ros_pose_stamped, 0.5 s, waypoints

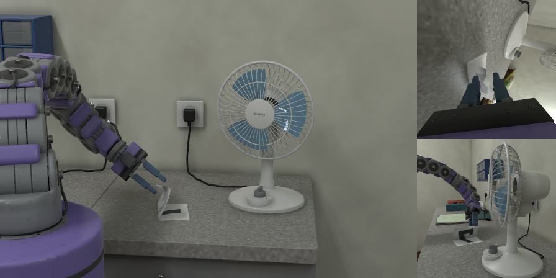R 655 54 64, 10 -81 -58, 54 -44 72, 30. Base. Camera -923 -821 638, 88 40 -24, 42 -91 0
pose: {position: {x: 0.6549, y: 0.0535, z: 0.0640}, orientation: {x: 0.844, y: 0.274, z: -0.085, w: 0.453}}
gripper: {position: 0.0303}
base: {forward: 0.0000, left: 0.0000, turn_left: 0.000}

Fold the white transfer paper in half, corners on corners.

pose: {position: {x: 0.6562, y: 0.0422, z: 0.0559}, orientation: {x: 0.844, y: 0.277, z: -0.082, w: 0.452}}
gripper: {position: 0.0000}
base: {forward: 0.0001, left: 0.0002, turn_left: 0.000}
